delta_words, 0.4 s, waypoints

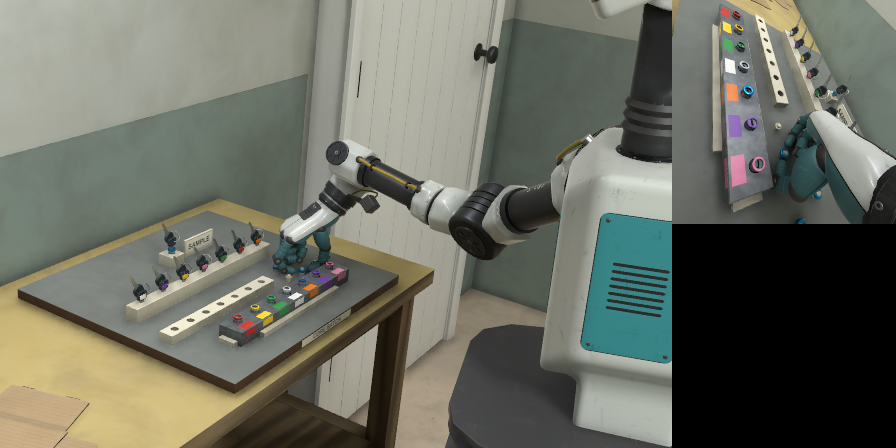R 2 756 1604, 0 100 0, -94 0 -35, 11, tips 18 28 106, 17 66 108, 6 43 74, -10 40 66, -21 39 59. Base. Camera 773, 3 38 93, 100 -9 0

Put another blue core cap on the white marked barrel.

R right 0 close 8t500505500i501495500m500500500r500500500l500500500 B500500500
